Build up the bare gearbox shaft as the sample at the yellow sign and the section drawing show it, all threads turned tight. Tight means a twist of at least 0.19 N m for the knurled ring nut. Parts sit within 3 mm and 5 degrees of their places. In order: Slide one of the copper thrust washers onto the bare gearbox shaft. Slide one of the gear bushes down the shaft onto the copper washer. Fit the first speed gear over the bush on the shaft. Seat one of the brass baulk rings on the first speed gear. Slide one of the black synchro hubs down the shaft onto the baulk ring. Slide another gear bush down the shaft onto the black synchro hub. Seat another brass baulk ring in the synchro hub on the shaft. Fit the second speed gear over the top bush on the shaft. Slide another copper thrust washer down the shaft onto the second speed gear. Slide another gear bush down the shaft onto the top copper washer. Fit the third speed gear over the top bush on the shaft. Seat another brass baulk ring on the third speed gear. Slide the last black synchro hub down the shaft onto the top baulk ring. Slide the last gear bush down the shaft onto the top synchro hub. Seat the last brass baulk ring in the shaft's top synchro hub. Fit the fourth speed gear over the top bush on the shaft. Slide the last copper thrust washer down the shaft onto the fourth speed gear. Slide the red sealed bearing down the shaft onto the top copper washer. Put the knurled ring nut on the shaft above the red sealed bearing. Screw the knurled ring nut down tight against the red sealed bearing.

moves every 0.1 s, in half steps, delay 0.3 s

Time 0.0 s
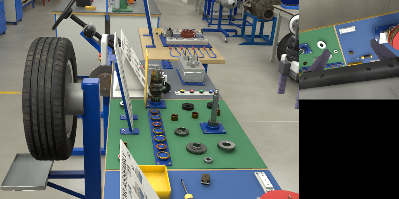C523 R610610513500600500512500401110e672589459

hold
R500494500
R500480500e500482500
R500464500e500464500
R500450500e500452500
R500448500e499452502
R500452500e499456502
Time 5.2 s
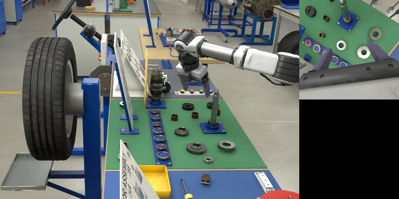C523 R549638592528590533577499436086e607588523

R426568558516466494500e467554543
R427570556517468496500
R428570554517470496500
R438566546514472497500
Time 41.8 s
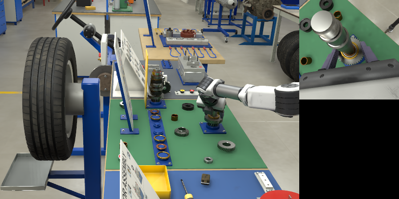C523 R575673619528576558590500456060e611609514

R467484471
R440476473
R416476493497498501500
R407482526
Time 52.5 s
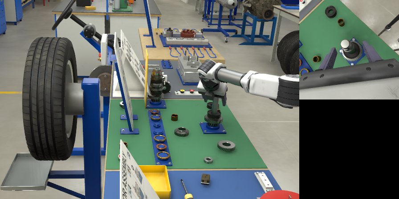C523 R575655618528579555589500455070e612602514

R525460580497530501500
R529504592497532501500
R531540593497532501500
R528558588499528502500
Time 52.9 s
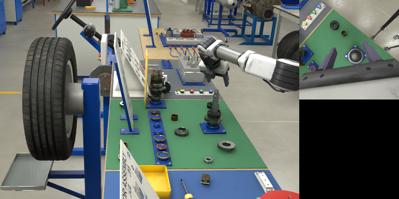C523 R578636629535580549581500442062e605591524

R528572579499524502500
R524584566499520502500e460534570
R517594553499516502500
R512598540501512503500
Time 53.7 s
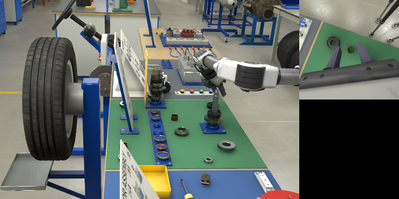C523 R587664655546582535560500420043e588603550

R500518500
hold
hold
R498512499
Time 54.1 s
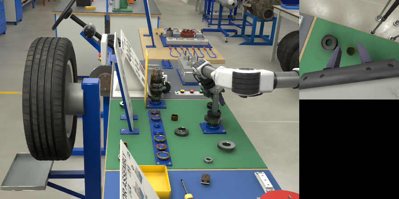C523 R587675657547582533559499419043e586610553

R498526499
R498538499
R500540500
R500536500
R500528500
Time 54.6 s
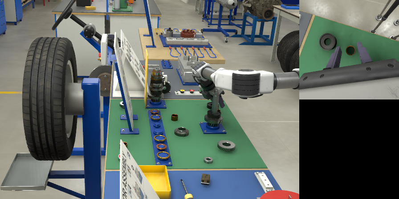C523 R587678657547582533559500419043e586612553

R500518500
R500510500
R500504500
R500502500
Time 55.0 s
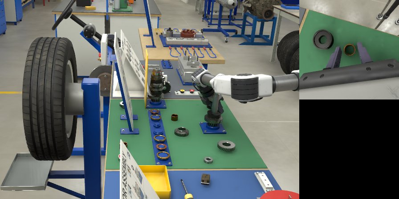C523 R587685656547582533559500419043e586615554

R500500500502500501460
R500500500502500501460
R500500500500500500460
hold
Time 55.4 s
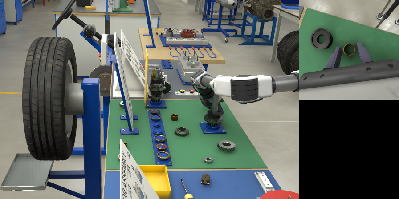C523 R587686656546582533559500419043e586616554

R500500500500500500468
hold
hold
hold
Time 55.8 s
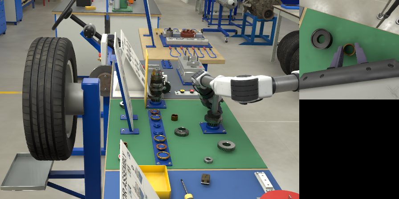C523 R587686656546582534559500419030e586616554

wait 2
R500478500e501482498
R499452497500498500500e501466492
R496422490500494500500
R495408481498492499500
R491392470501488498500
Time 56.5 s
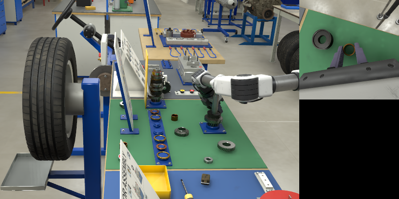C523 R587683656546582534559500419030e586615553

R489394463501486498500
R486394455500484500500
R484398450498482499500
R482404440500478500500e544442440
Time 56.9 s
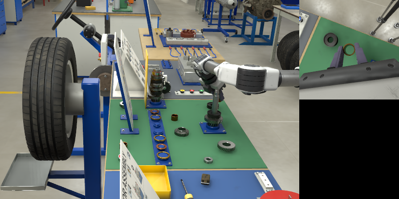C523 R585664652544582537565500424030e589605547

R480412433501476498500
R478424424501472498500
R474440418501470498500
R474468418500472500500
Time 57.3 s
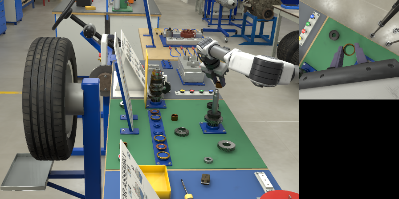C523 R582643641538582543575501434030e596593536

R476496427498476499500
R483518452498482499500
R491526475500490500500
R498520490500496500500
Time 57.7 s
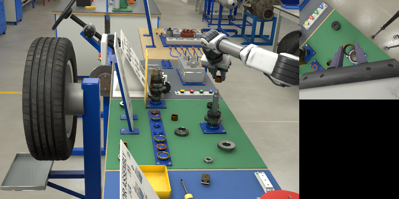C523 R577633624528582550587500450030e609587521

hold
hold
hold
R500510500
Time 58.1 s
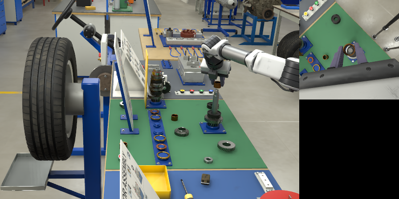C523 R576637619525582552590500456030e613589516

R498522499e498504499
R498532499e499506497
R500532500
R502534501
R500534500
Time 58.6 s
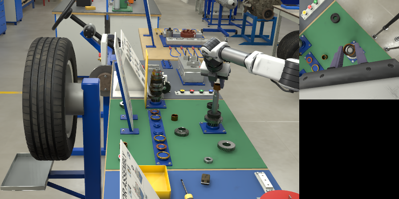C523 R575640619525582552590500456030e613590516

R500540500
R500546500
R500554500
R500558500
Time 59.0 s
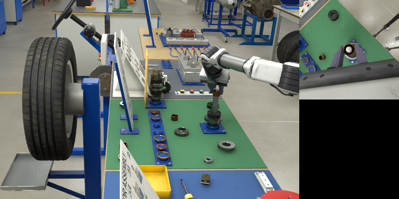C523 R575647619525582551590500456030e613592515

R500554500
R500546500
R500538500
R500530500
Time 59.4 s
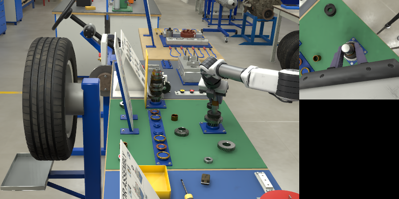C523 R575658619526582551590500456030e611598515

R500524500
R500516500
R500508500
hold
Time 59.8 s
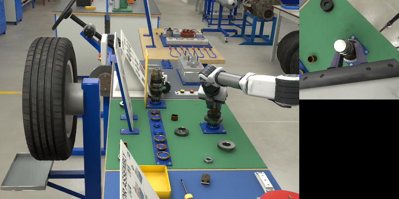C523 R575666619526582551590500456030e610602515

hold
R500500500
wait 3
R500500500500500500511
hold
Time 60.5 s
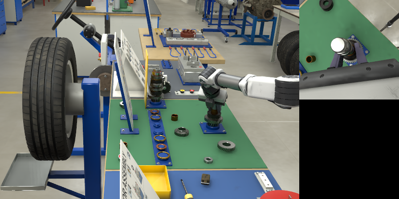C523 R575667619525582551590500456030e610603515

hold
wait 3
R496498494500500500521
R487490479
R468482467500498500500
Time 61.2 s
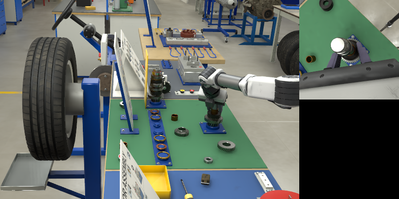C523 R575667619525582551590500456041e610603515

R441476465500492500500
R417478476500488500500
R400486501500486500500
R392498524500484500500
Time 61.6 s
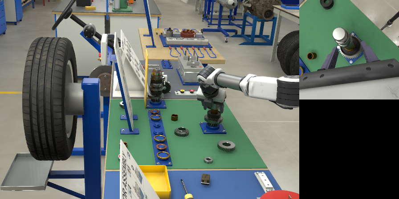C523 R571664614525582552590500457062e612602514

R392506540500482500500
R395512545500480500500
R397516550499480502500
R396518552499482502500e450512579
